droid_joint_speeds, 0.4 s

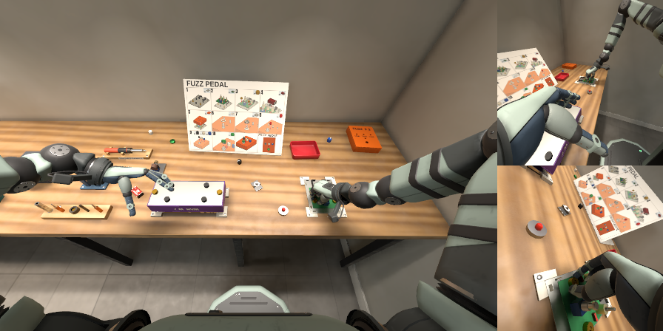R joints 127 29 -5 119 -19 16 -61, 455 -243 31, 0 0 -100, 87 50 0, 3, tips 9 29 105, 16 52 105, 6 37 62, -8 35 55. L joints 154 43 -19 111 -39 -58 -35, 354 239 225, -56 -51 -66, -67 75 -1, 81, tips 13 10 103, 18 -89 104, 3 -89 105, -11 -90 102. Torso joints 738. Base. Head 0 52. Camera 130 1 644, 62 0 -78, 0 -100 0

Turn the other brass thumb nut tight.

[0.00, 0.00, 0.00, 0.00, 0.00, 0.00, 0.00, 0.92, -0.001, -0.025, 0.002, -0.008, 0.027, 0.005, 0.000, 0.000, 0.000, 0.000, 0.000, 0.000, 0.00, 0.00, 0.00, 0.00, 0.00, 0.00, 0.00, 0.00, 0.000, 0.000, 0.000, 0.000, 0.000, 0.000, 0.000, 0.000, 0.000, 0.000, 0.000, 0.000, 0.000, 0.000, 0.000, 0.000, 0.00, 0.00]
